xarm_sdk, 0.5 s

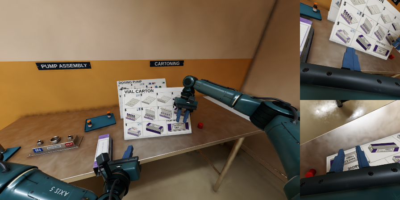R 499 -331 133, -15 22 -96, 24 95 18, 30. L 424 -40 100, 91 -36 -20, -30 -92 26, 0. Base. Camera 117 -28 460, 87 -28 -41, -31 -95 0
right.set_servo_cartesian([498.5, -330.6, 132.6, 169.1, -11.4, 168.2])
right.set_gripper_position(231)
left.set_servo_cartesian([424.3, -39.6, 100.0, 127.4, -70.6, 32.6])
left.set_gripper_position(0)
base.move(0.0, 0.0, 0.0)

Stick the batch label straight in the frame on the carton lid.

right.set_servo_cartesian([542.3, -455.2, 127.8, 175.5, 16.0, 211.3])
right.set_gripper_position(232)
left.set_servo_cartesian([489.7, 20.0, 112.7, 144.3, -29.9, 50.4])
